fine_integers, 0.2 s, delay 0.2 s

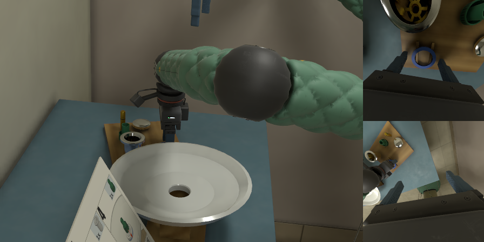R 686 -47 313, 0 0 -100, 0 -100 0, 110. L 698 171 35, 0 0 -100, 34 -94 0, 79. Camera 382 1385 765, 20 -86 -47, -96 -26 6
68615,-4739,31304,31397,0,-24,11000,69752,17132,3542,-30928,-5378,13,7900

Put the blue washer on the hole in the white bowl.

68626,-4715,31317,31404,1,-12,11000,69767,17151,3547,-30926,-5375,4,5600
